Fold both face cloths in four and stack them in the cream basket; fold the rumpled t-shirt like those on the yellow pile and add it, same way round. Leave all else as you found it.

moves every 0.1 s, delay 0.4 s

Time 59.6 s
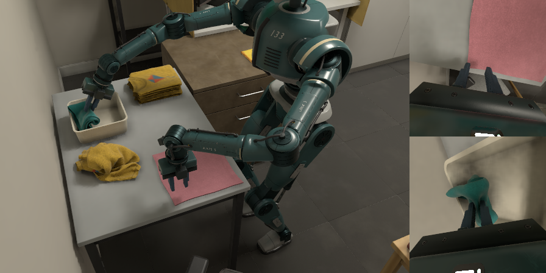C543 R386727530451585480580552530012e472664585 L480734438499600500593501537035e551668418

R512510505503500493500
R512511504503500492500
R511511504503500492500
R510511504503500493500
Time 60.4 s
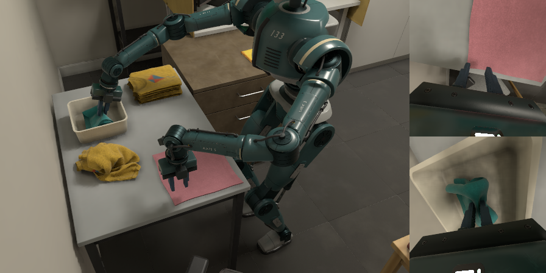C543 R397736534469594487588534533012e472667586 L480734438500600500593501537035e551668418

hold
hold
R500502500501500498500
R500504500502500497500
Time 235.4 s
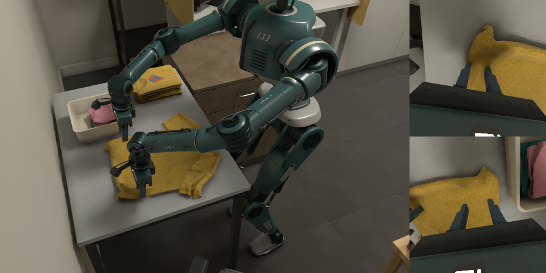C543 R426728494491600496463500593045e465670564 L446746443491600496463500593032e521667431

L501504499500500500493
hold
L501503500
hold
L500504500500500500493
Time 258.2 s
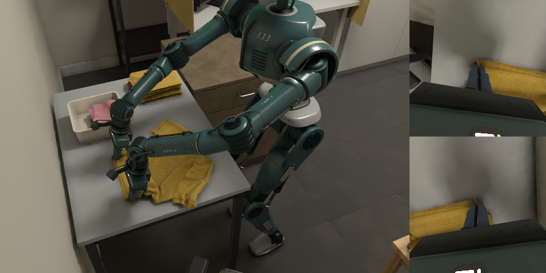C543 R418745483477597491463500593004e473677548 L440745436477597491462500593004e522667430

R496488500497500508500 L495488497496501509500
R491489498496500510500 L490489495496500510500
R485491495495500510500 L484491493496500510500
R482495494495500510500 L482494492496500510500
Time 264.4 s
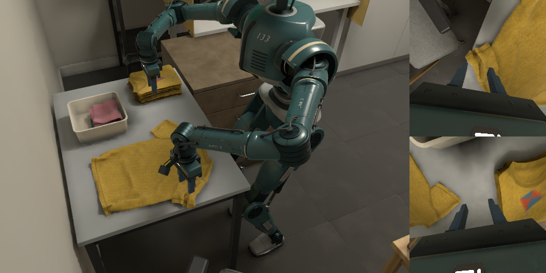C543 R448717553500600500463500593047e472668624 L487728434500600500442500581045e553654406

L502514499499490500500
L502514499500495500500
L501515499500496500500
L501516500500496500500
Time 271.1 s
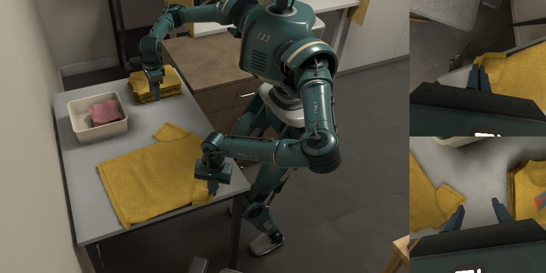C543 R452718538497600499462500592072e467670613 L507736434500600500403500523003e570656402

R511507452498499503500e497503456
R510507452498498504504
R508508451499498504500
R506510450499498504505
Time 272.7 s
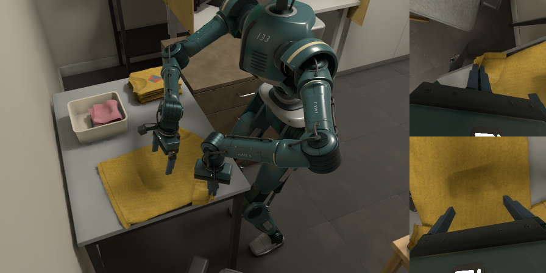C543 R462735465478597491454497589110e475678546 L507736433500600500403500523003e570656402

R500506498
hold
hold
hold
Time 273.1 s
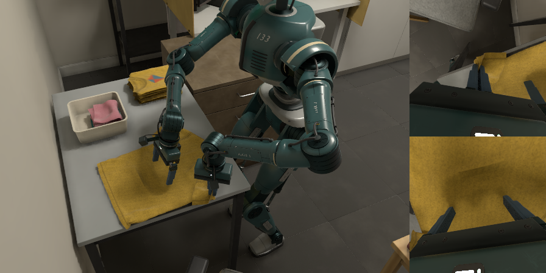C543 R463741462478597491453498588110e479679542 L507736433500600500403500523003e570656402

R500501500
R499502500
R499503500
R499504500
R500504500
R500504500
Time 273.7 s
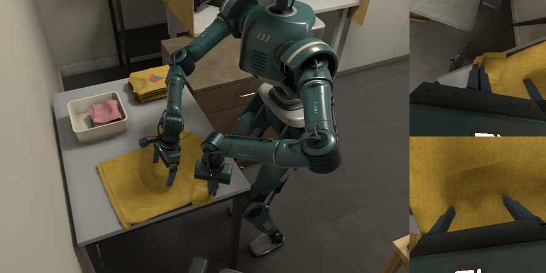C543 R463743462478597491454498589110e480680541 L507736434500600500403500523003e570656402

R499504499
R499504500
R499505500
hold
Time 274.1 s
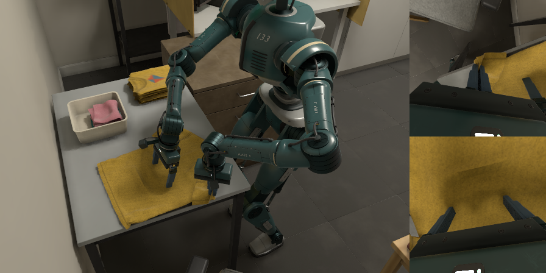C543 R462744462478597491454498589110e480681541 L507736434500600500403500523003e570656402

hold
L501502499500499500500
L503503499500498500500
L505504498500497499500
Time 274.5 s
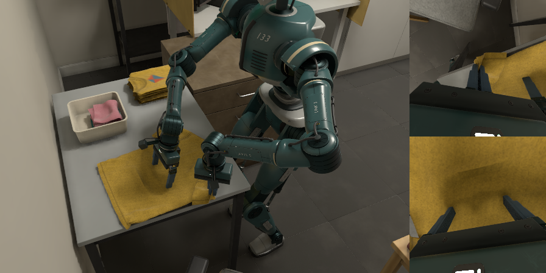C543 R462744461478597490453499588110e480681541 L507736434500600500403500523003e570656402

L507504498500497499500
L507505498500497500500
L507505498500497500500
L507505498500496500500
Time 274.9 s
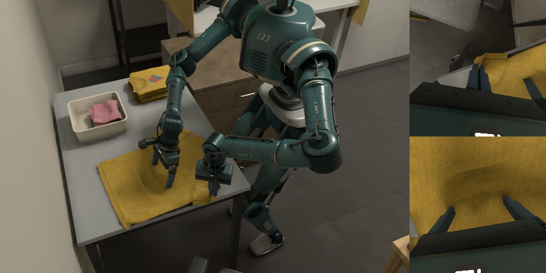C543 R462744461478597489453499588110e480681541 L508737433500600500402500521003e571656402

L508505498500496500500
L508505498500497499500
L507504498500497499500
L505503499500497500500
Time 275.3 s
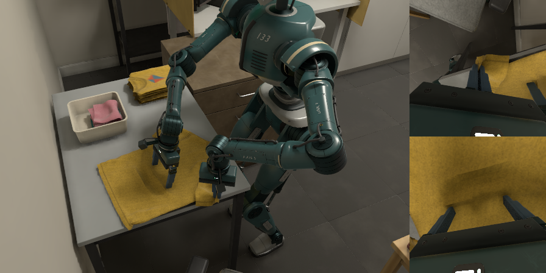C543 R462744461478597489453499588110e480681541 L511739433500600500401500517003e573656401

L504503499500498500500
hold
hold
hold
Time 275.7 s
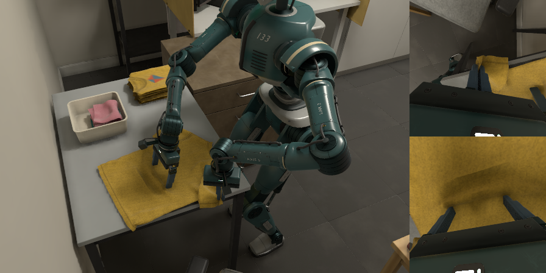C543 R462744461478597489453499588110e480681541 L514741432500600500401500511003e576657401

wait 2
R500504504 L500500502
R501504506502501501500 L499499504500501500500
R501504509502502501500 L498499506
R501504511502503501500 L497498507500502500500
R502504512 L497498507500502499500
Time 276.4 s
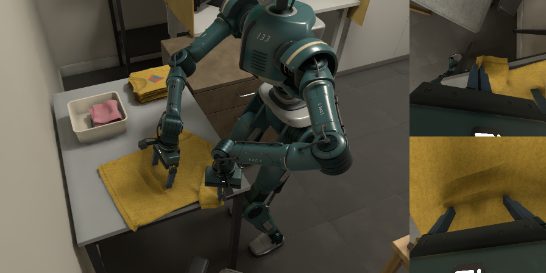C543 R462744461478597489453499588110e480681541 L515741432500600500401500511003e576657401

R502504512502502500500 L497499507500502500500
R502504512502503500500 L498499507500502500500
R502504512502503501500 L498499508500503500500
R502504512502502501500 L498499507
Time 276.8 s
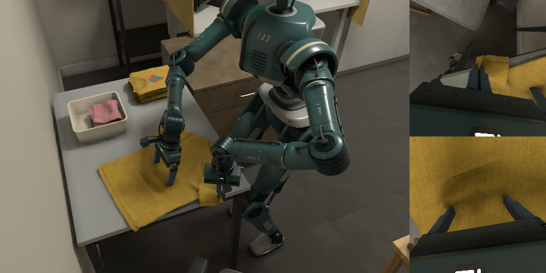C543 R463744464478597490455499589110e479682544 L514740435500600500401500513003e575657401

R502504512502502500500 L499500507500502500500
R502504512502502500500 L499501507500502500500
R502504512502502500500 L500501507500502500500
R502503512502502500500 L500500506
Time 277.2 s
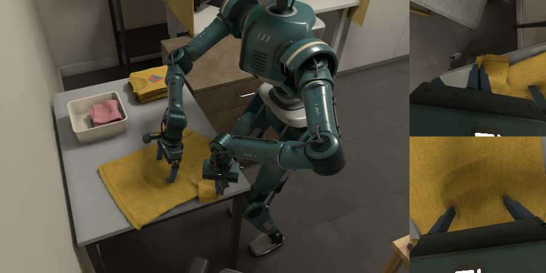C543 R465744468477597490459499591110e476683548 L513740438500600500401500517003e572658402

R502503512502503500500 L501500506500502500500
R503503511 L501500507
R503503511501502500500 L501500507500502500500
R502503510 L501500504
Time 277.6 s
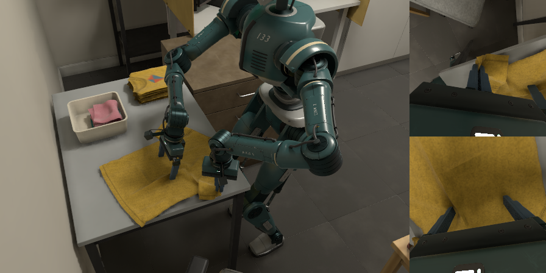C543 R466744472478597491461500592110e475684551 L513740441500600500402500519003e571658402

R501503507501501501500 L501500502
R500503505 L500500501
R500503503502501500500
hold
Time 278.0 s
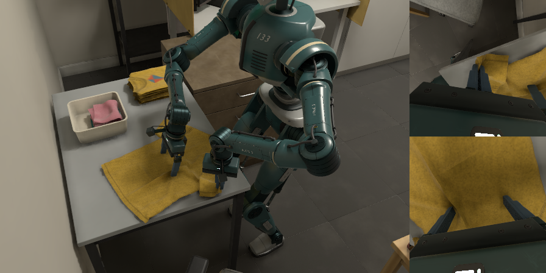C543 R467744476478597491464500593110e474686556 L513740444500600500402500522003e570659402

hold
hold
R499498502501500500497
R498492501501499500493
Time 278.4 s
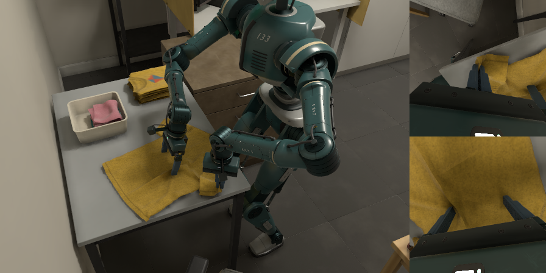C543 R467744476477597491465500593110e474686556 L514740444500600500402500522003e570659402

R496485500e495489498
R493481499501498501487
R484481498500496502500
R474481497498495503482
R462482497498495504500
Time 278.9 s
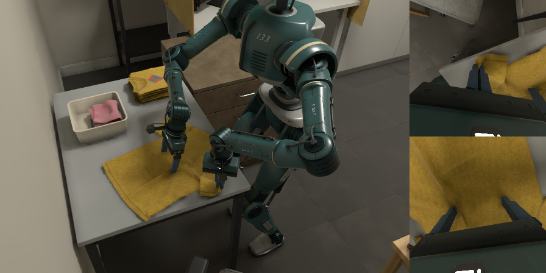C543 R467741477477597492464499593103e472684556 L513740444500600500402500522003e570659402

R454484497498494505483
R454489497498494505500
R456494498498495504491
R460497498498496503500e497491501
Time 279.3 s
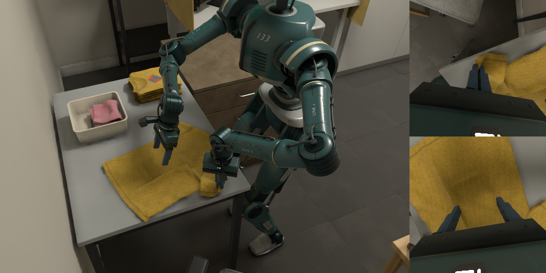C543 R458734476475596489458499591077e470680557 L513740444500600500402500522003e569658402

R464500498498496503495
R466502499498496503500
R468505500498496503494
R469507500498496503500
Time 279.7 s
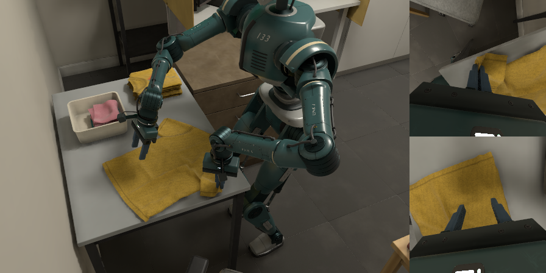C543 R439730475470594485451499587059e468675558 L513740444500600500402500522003e569658402

R472510500498496503500
R478510500498497503497
R485508501499498502500
R492504501
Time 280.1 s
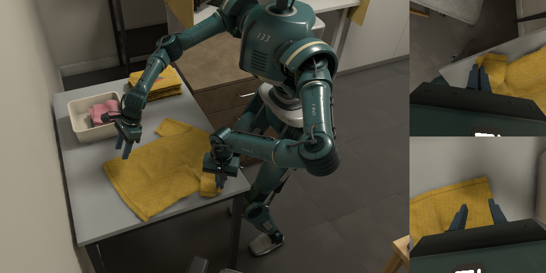C543 R425731475467592480446499584048e468673557 L513740444500600500402500522003e569658402

R498501500
hold
hold
R500503500
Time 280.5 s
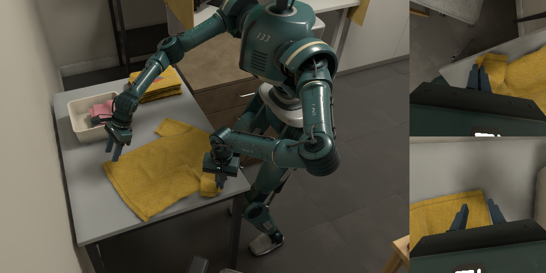C543 R416735476465591477443499582045e469675554 L513740444500600500402500522003e569658402

R499505499499500500497
R499508498
R499510498
R500511498499500500500
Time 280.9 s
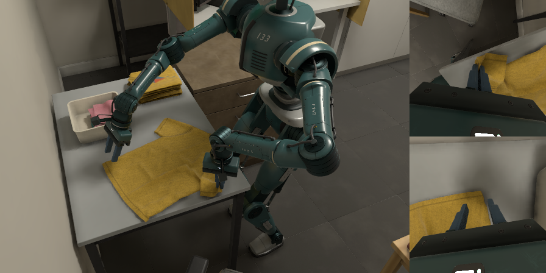C543 R416735475465591477443499582045e469675554 L513740444500600500402500522003e569658402

R499510498
R499508499
R500505499499500500497
R500503500
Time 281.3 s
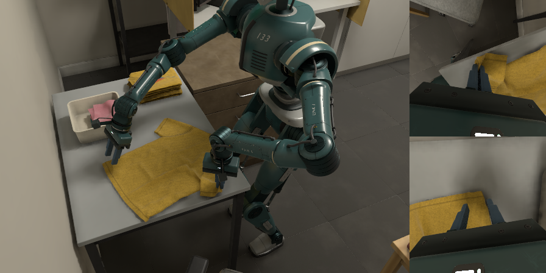C543 R416739475465591476443500582042e470676553 L513740444500600500402500522003e569658402

hold
hold
hold
hold
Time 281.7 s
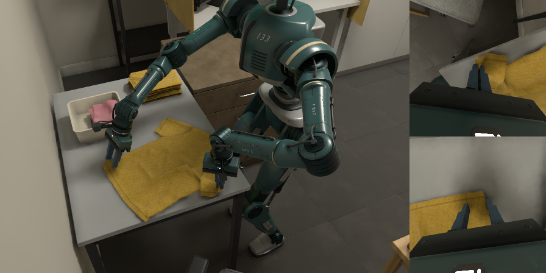C543 R416742474465590475443501582039e472678552 L513740444500600500402500522003e569658402

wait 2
R499502500
R498503499
R499504499
R499503499
R499503499
R499503498500500501495
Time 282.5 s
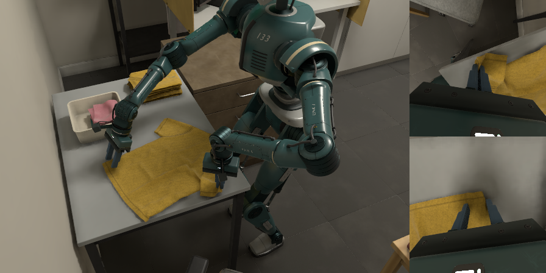C543 R415743474465590475443501582039e472678551 L513740444500600500402500522003e569658402

R499503498
R499503498500500500490
R499504499
R500504499501500500494
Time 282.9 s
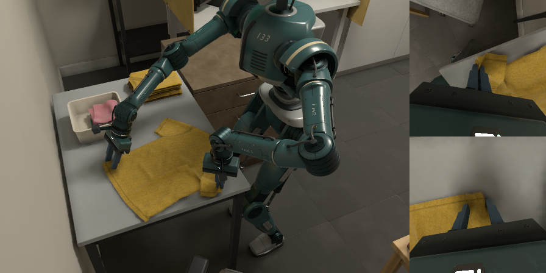C543 R415744474465590475443500582038e473678550 L513740444500600500402500522003e569658402

hold
R500504501501500500494 L500501500
R500504500
R500504500500500500494
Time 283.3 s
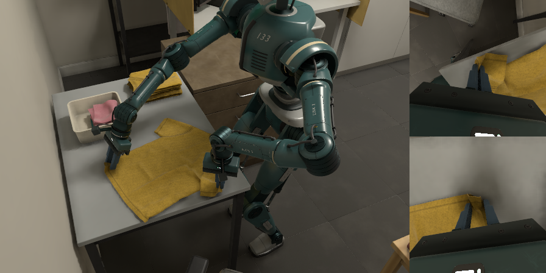C543 R415744472465590475443501582022e474678548 L514740444500600500402500522003e569658402

hold
R500505501501501500497
R500505500
hold
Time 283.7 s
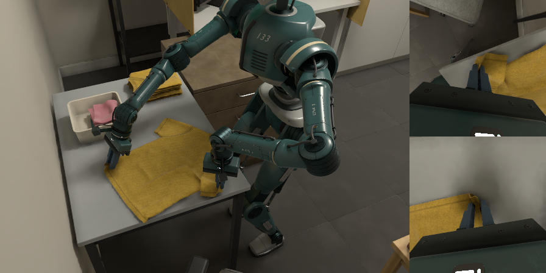C543 R415744472465590475442501582011e474678547 L514740444500600500402500522003e569659402

R501504500
R501505500
R501505500500500499495
hold
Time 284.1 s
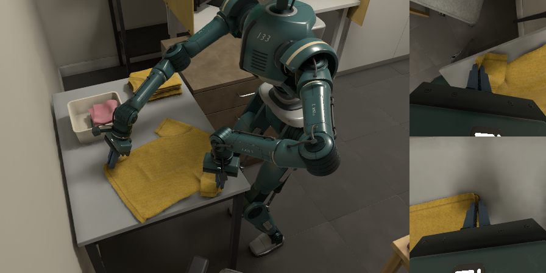C543 R415744472464590475443500582006e475678546 L514740444500600500402500522003e569659402

hold
hold
R500505501501500500500
hold
hold
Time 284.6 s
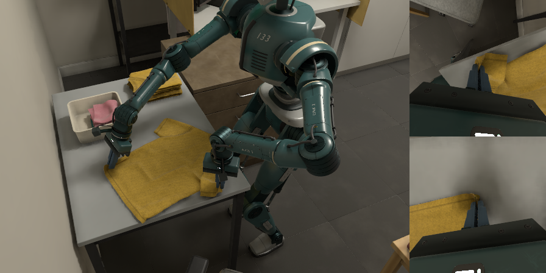C543 R415744471465590475443501582004e475678546 L514740444500600500402500522003e569659402

R500501503
R499498505501502499500 L499500499500501499500
R498495506501503499500
R498493508501503500500 L500499499
R499495511500503500500
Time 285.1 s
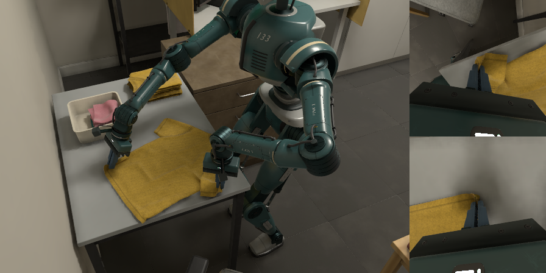C543 R415744471465590475443500582004e475678546 L514740444500600500402500522003e569659402

R500497513500504500500 L501500498500501500500
R501499515500504499500
R502500515500503500500 L501500497
R503500516500503500500 L501500497500501500500
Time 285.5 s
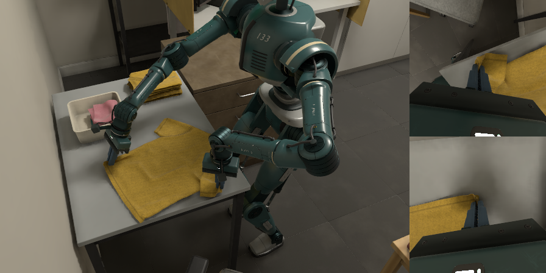C543 R415742475464591478447500585004e472678551 L514740444501600500403501523003e569658402

R503500515500504500500 L501500497
R503500514500504499500 L501500497
R504501514500504500500 L501500497
R505501514500504500500 L501500498500501500500
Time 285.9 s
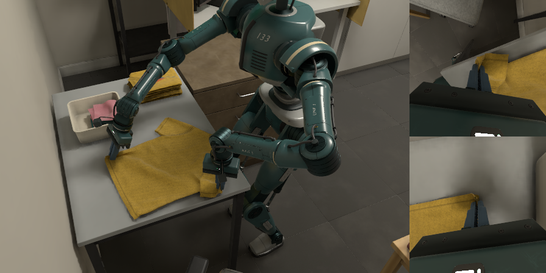C543 R415742481463591479450500587004e470679557 L514740443501600500403501524003e570658402

R506502514501504500500 L501500498
R506502513501504500500 L500500497500501500500
R507502512500504500500 L500501497
R506502510500504500500 L500500498
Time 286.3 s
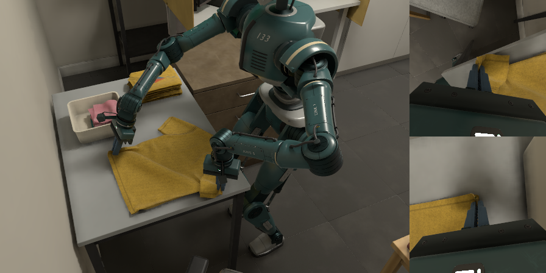C543 R417742487462591481456500590004e468680565 L514740441501600500403501525003e571658402

R504502507e498498506 L501500499
R502501503
hold
R500500500500501499500
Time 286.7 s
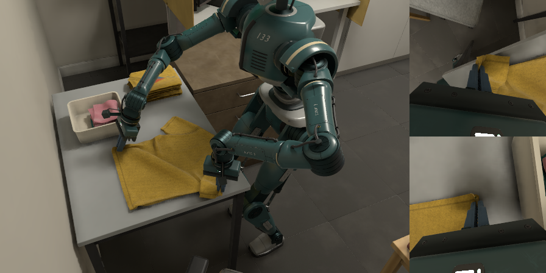C543 R420742492461591484461500592004e467681571 L514740440500600500403500526003e572658402

hold
hold
R497498497500500501500
R494497495
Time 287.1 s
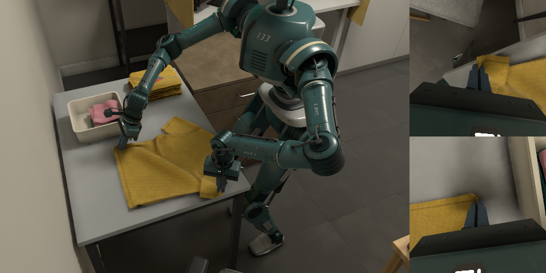C543 R421743493461591485462500593004e466681572 L514740440501600500403500526003e572658402

R492495492499500502500
R491493491499500502500
R494490492500501504500
R499488493501502505500
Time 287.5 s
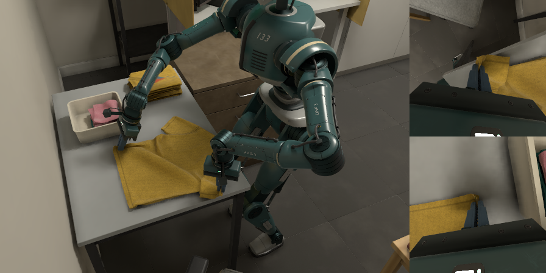C543 R419742492461591485463500593004e466680571 L514740440501600500403501526003e572658402

R501487494502502506500
R502486492503502506500
R503487491504503506500
R504489490504504506500
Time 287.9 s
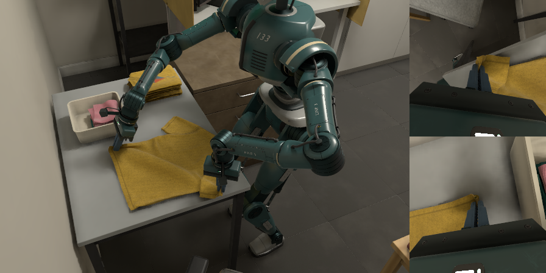C543 R417739489457589485463498593004e467679568 L514740440501600500403501526003e572658402

R505491489504504506500
R505493487504504506500
R505494486504504506500
R506496486504504506500
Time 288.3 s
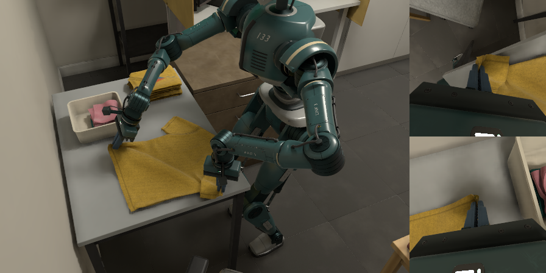C543 R418733485448585491468490594004e467677562 L514740440501600500403501526003e572658402

R506500486504504505500
R506503486504504505500
R506505486504504505500
R506507486504503504500
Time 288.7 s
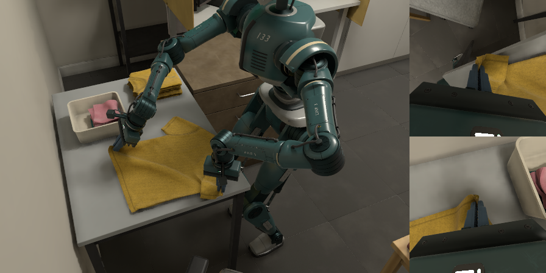C543 R421730480441581500475482595003e471675552 L514740440501600500403501526003e572658402

R505508488503503504500
R505509491502503504500
R504510493502502503500
R503512494501501502500
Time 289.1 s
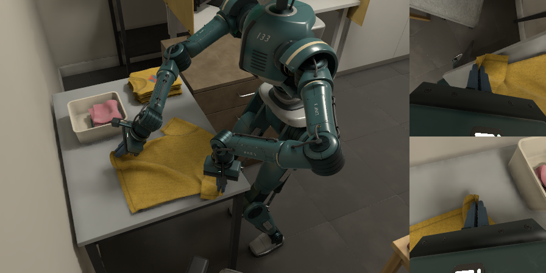C543 R423732474437577507481475595003e476676543 L514740440501600500403501526003e572658402

R502512496501501501500
R501509498501501501500
hold
hold
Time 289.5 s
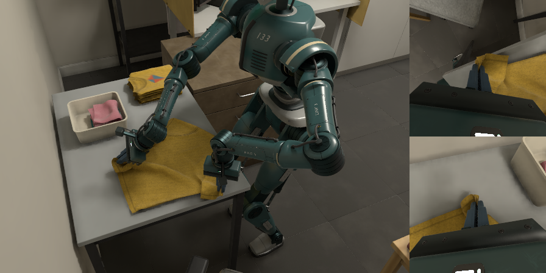C543 R425737470433573512486471595003e487677532 L514740440501600500403501526003e572658402

R500500500
hold
hold
R499498502499499498500
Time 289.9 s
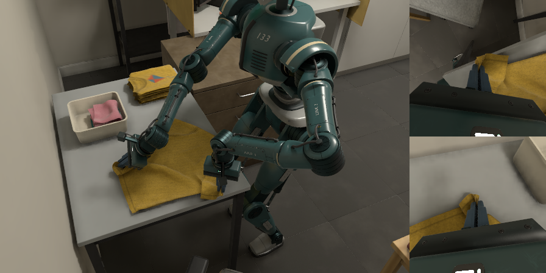C543 R425739470433573514487470595003e491677528 L514740440501600500403501526003e572658402

R498494505499498496500
R496491510498498495500
R497489510498498493500 L500500501
R497487511498497493500e475492524
R497486511498497492500 L499500501500501501500
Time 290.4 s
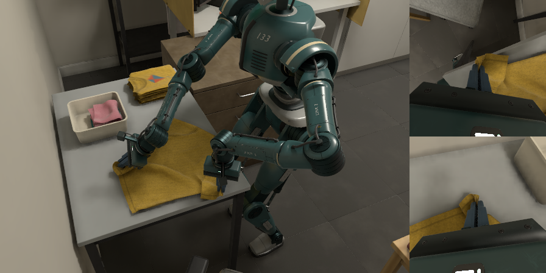C543 R425738471435575512485472595003e486677532 L514740440501600500403501526003e572658402

R497486511499498493500 L499500502
R498485510499498493500 L499500502
R498484510500499495500 L499500502
R497482512501500495500 L499500503
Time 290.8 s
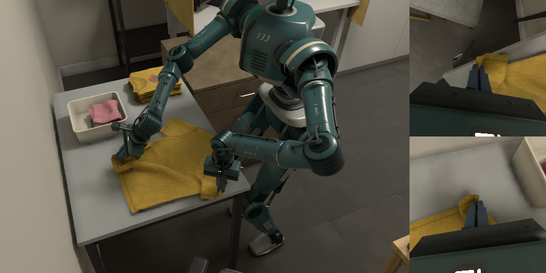C543 R423733475442581506478477595003e476675543 L514740440500600500404500526003e572658402

R499483511502500495500 L499500504
R499484509502500496500 L498500504
R500488506502500497500 L498500503
R501492503502501498500
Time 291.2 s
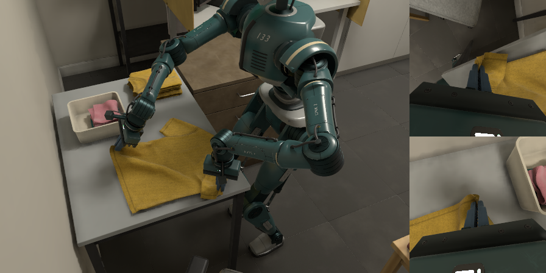C543 R423726480449586505474479594003e471672549 L514740442500600500404500527003e571658402

R503496496503501501500
R505497489503502504500 L500500500
R508498484503502505500
R509499481503502505500
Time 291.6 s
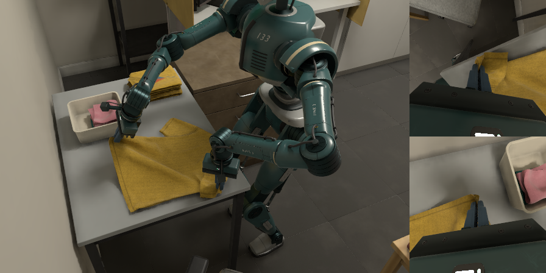C543 R423720483453588507473478594003e469669551 L513740443500600500404500527003e570658402

R508499481502502505500
R508500482501502506500
R507504483500501506500
R507508483499501506500
